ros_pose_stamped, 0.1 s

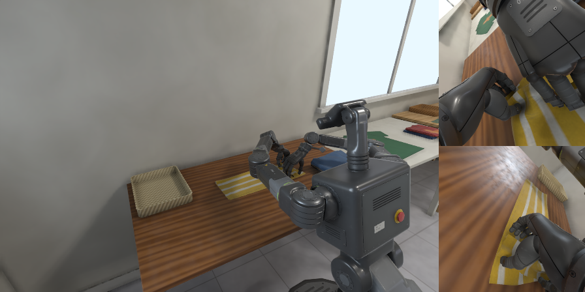R 488 -125 17, 0 4 -100, 3 100 4, 58, tips 14 9 124, 21 82 125, 4 82 125, -13 82 122, -28 85 109. L 607 -146 16, 0 -1 -100, 3 100 -1, 32, tips 15 -24 124, 21 -69 125, 4 -72 125, -12 -66 122, -28 -68 109. Base. Camera -310 699 701, 83 -38 -41, -44 -90 -5
right_pose: {position: {x: 0.4876, y: -0.1254, z: 0.0165}, orientation: {x: -0.015, y: -1.000, z: -0.021, w: 0.001}}
right_gripper: {position: 0.0582}
right_thumb: {thumb_x: 0.0143, thumb_y: 0.0090, thumb_z: 0.1244}
right_index: {index_x: 0.0208, index_y: 0.0824, index_z: 0.1254}
right_middle: {middle_x: 0.0043, middle_y: 0.0820, middle_z: 0.1251}
right_ring: {ring_x: -0.0128, ring_y: 0.0823, ring_z: 0.1220}
right_little: {little_x: -0.0277, little_y: 0.0852, little_z: 0.1090}
left_pose: {position: {x: 0.6071, y: -0.1457, z: 0.0158}, orientation: {x: -0.014, y: -1.000, z: 0.007, w: 0.000}}
left_gripper: {position: 0.0318}
left_thumb: {thumb_x: 0.0152, thumb_y: -0.0237, thumb_z: 0.1239}
left_index: {index_x: 0.0207, index_y: -0.0694, index_z: 0.1251}
left_middle: {middle_x: 0.0043, middle_y: -0.0715, middle_z: 0.1252}
left_ring: {ring_x: -0.0123, ring_y: -0.0663, ring_z: 0.1216}
left_little: {little_x: -0.0278, little_y: -0.0682, little_z: 0.1095}
base: {forward: 0.0000, left: 0.0000, turn_left: 0.000}

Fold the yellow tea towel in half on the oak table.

right_pose: {position: {x: 0.4877, y: -0.1255, z: 0.0153}, orientation: {x: -0.016, y: -1.000, z: -0.022, w: 0.001}}
right_gripper: {position: 0.0564}
right_thumb: {thumb_x: 0.0153, thumb_y: 0.0106, thumb_z: 0.1249}
right_index: {index_x: 0.0208, index_y: 0.0796, index_z: 0.1258}
right_middle: {middle_x: 0.0043, middle_y: 0.0796, middle_z: 0.1251}
right_ring: {ring_x: -0.0127, ring_y: 0.0794, ring_z: 0.1220}
right_little: {little_x: -0.0276, little_y: 0.0822, little_z: 0.1090}
left_pose: {position: {x: 0.6074, y: -0.1457, z: 0.0158}, orientation: {x: -0.014, y: -1.000, z: 0.008, w: 0.000}}
left_gripper: {position: 0.0325}
left_thumb: {thumb_x: 0.0152, thumb_y: -0.0226, thumb_z: 0.1239}
left_index: {index_x: 0.0207, index_y: -0.0692, index_z: 0.1251}
left_middle: {middle_x: 0.0043, middle_y: -0.0710, middle_z: 0.1252}
left_ring: {ring_x: -0.0123, ring_y: -0.0651, ring_z: 0.1216}
left_little: {little_x: -0.0278, little_y: -0.0670, little_z: 0.1095}
base: {forward: 0.0000, left: 0.0001, turn_left: 0.000}
